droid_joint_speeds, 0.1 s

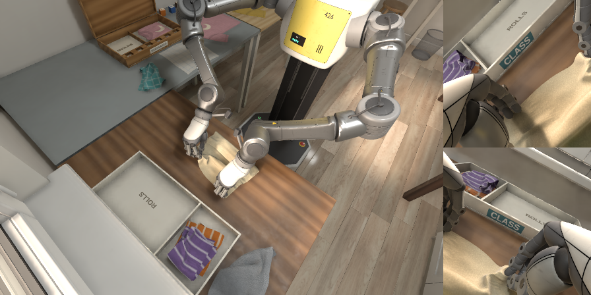R joints 82 42 -103 94 36 -45 106, 751 -66 39, 6 17 -98, 100 -1 6, 0, tips 18 48 133, 26 59 136, 7 58 135, -11 52 131. L joints 76 36 -85 79 66 -57 53, 761 98 25, -23 5 -97, -95 22 23, 68, tips 12 -9 134, 25 -93 135, 7 -92 135, -11 -93 131. Torso joints 679. Base. Camera 1082 261 774, -46 -31 -83, -63 77 6

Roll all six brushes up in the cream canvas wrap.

[-0.05, -0.05, 0.00, -0.10, -0.03, 0.04, -0.01, 1.00, 0.000, 0.000, 0.000, 0.000, 0.000, 0.000, 0.000, 0.000, 0.000, 0.000, 0.000, 0.000, 0.06, -0.01, -0.13, -0.02, -0.06, 0.01, 0.32, 0.34, 0.000, 0.000, 0.000, 0.000, 0.000, 0.000, 0.000, 0.000, 0.000, 0.000, 0.000, 0.000, 0.001, 0.000, 0.000, 0.00]
